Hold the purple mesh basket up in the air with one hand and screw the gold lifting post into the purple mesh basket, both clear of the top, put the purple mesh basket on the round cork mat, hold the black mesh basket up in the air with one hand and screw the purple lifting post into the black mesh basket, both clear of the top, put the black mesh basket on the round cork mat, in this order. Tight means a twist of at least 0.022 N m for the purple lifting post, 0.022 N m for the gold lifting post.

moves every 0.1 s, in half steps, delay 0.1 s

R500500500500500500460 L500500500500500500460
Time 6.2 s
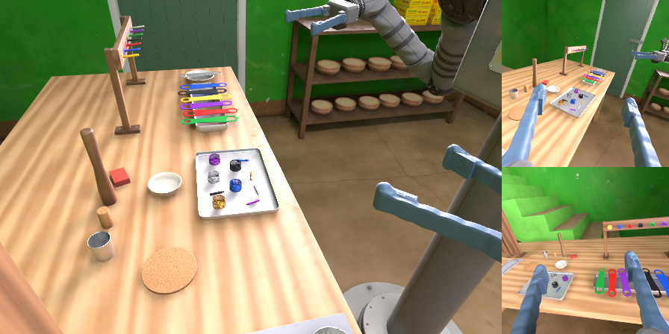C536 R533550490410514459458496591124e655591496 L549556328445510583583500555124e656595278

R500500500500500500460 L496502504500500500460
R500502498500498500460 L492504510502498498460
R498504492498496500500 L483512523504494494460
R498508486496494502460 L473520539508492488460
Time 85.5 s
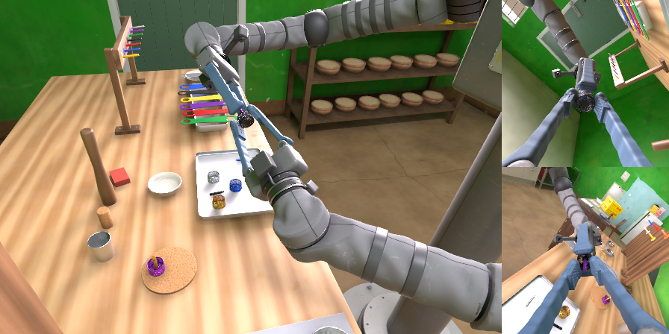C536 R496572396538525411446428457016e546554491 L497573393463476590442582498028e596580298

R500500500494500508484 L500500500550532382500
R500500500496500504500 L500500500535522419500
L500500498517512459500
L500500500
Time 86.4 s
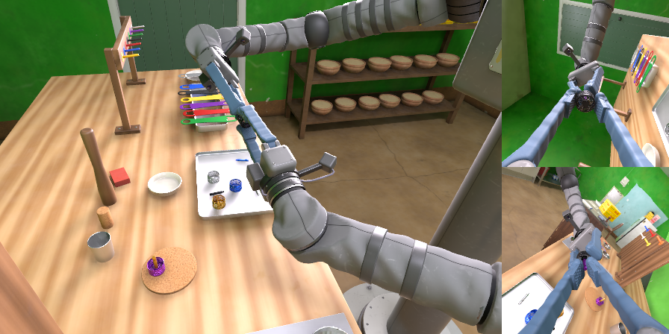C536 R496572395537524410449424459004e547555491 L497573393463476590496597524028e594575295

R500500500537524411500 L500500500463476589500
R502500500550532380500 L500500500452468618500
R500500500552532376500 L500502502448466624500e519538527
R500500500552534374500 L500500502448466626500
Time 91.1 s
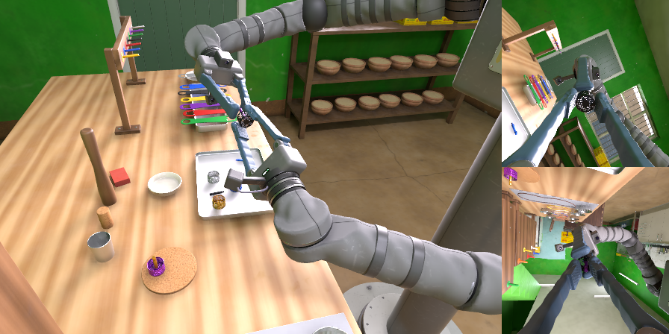C536 R496572395537524410577546544013e544545494 L497572393463475590539408491028e602591312

R500500500448466628500 L498500498552534374500e495490480
R500500500448466626500 L500502500552534372500
R500500500446466626500 L500500500552534372500
R500500500446466626500 L500500500554534374500
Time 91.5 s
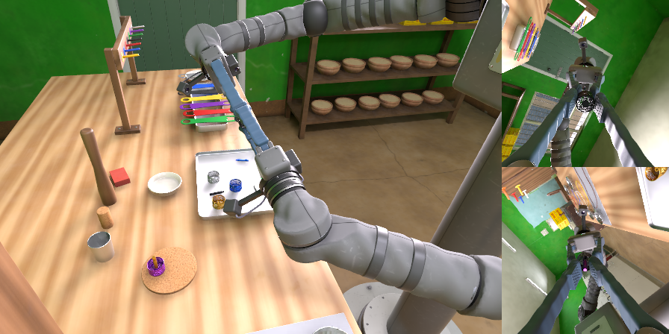C536 R496572395537524410507595529013e545548493 L497573393463476590459418461028e601589308

R500500500446466626500 L500500500554534374500
R500500500446466626500 L502500502554534374500
R500500500446466626500 L500502500552534374500
R500500500446466626500 L500500500554536374500
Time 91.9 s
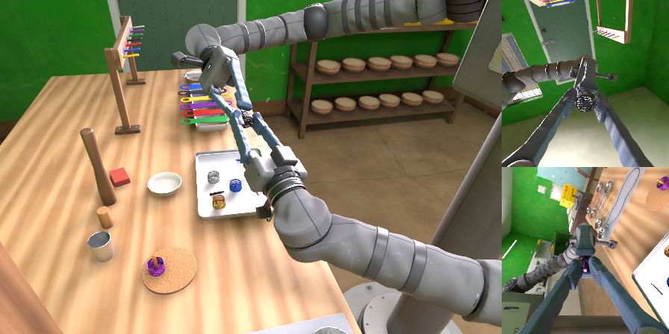C536 R496572395537524410433573492013e546551492 L497573393463476590409488459028e600586304

R500500500446466626500 L500500500554536374500
R500502500446466626500 L500500500552534374500
R500500500446466626500 L500500498552534374500
R500500500446466626500 L502500500552534374500
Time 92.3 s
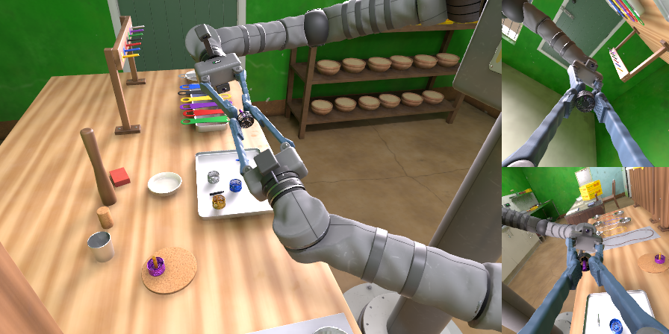C536 R496572395537524410408497461013e547554491 L497573393463476590427568488028e597581299

R500500500446466626500e502506498 L502500500554534374500e489476480
R500500498450468620487 L500500500550532380500e489476482
R500500500467478583500 L500500500535522419500
R500500500483490541500 L500500500517512459500
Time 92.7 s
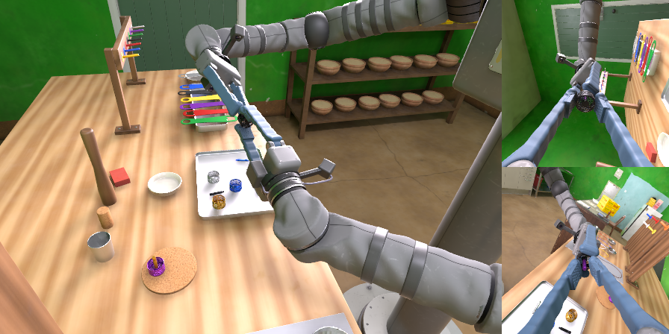C536 R496572395537524410445428458013e547556491 L497573393463476590491597522028e595577296

hold
hold
L500500500
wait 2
R500500500519512455500 L500500500481488545500
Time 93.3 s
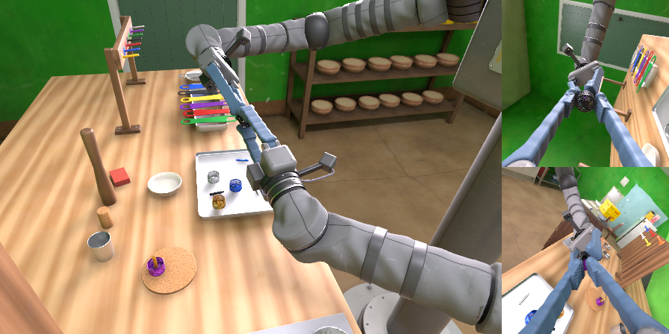C536 R496572395537524410449425459004e547556491 L497573393463476590496597524028e595576296

R500500500537524411500 L500500500463476589500
R500500500550530382500 L500500500452468618500
R500498500552532376500 L500500500448466624500
R500500500554534374500 L500500500448466626500
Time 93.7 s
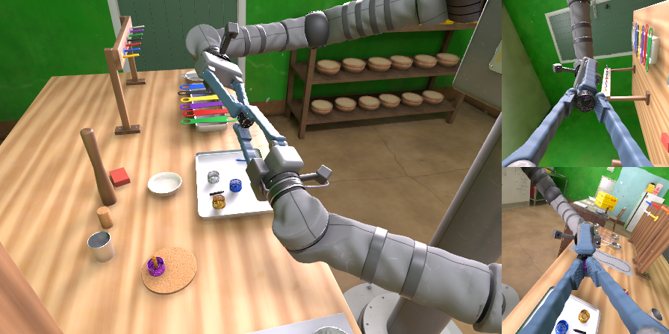C536 R496572395537524410414472457004e546554491 L497573393463476590445583500028e597581299

R500500500554536374500 L500500500448466626500
R500500500554534374500 L500500500448466626500
R500500500552534374500 L500500500448466626500
R500500500552534374500 L500500500446466626500
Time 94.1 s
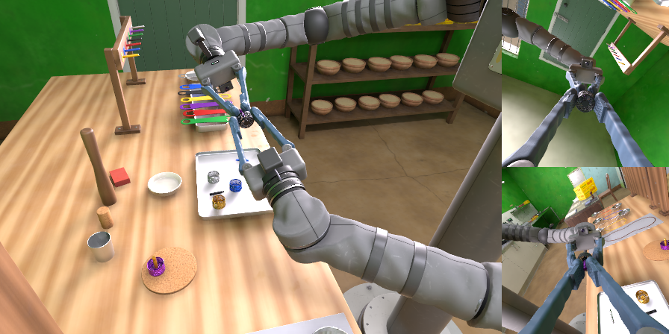C536 R497572395537524410418555481004e546552493 L497573393463476590407514465028e599585303

R500500500554534374500 L500500502446466626500
R498500500554534374500 L500498500448466628500
R498500500554534372500 L500498500448466628500
R500502500554534374500e494478504 L500500500446466626500
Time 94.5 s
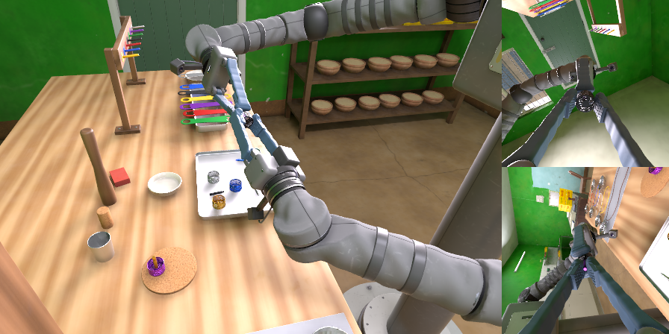C536 R497572395537524410483597519004e546549493 L497573393463476590439434457028e601588308

R500500500554534374500e494474504 L502498502446466626500
R500500500554534374500 L502498500448466626500
R500500500554534374500 L500498500448466626500
R500502500554534374500 L500498500448466626500
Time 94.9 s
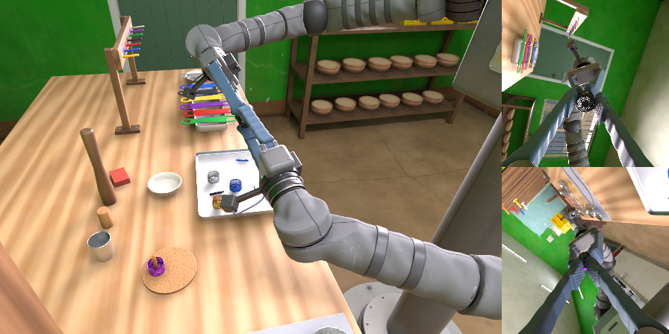C536 R497572395537524410561567542004e545545494 L497573393463476590516403481028e602591311

R500502500554532374500 L502498500448466628500
R500502500554532372500 L502498500448466628500
R500502500554534372500 L500498500448466626500
R500502500554534374500 L500498500448466626500
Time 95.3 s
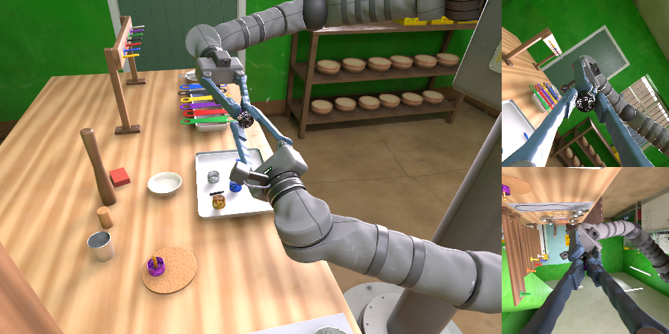C536 R497572395537524410593487535004e544542494 L497573393463476590581445519028e603592314

R500502500554534374500 L500498500446468626500
R500502500554532374500 L500498500446466626500e503508520
R500502500554534374500 L500498500446466628500
R500502500554534374500e492472498 L502500502448466628500
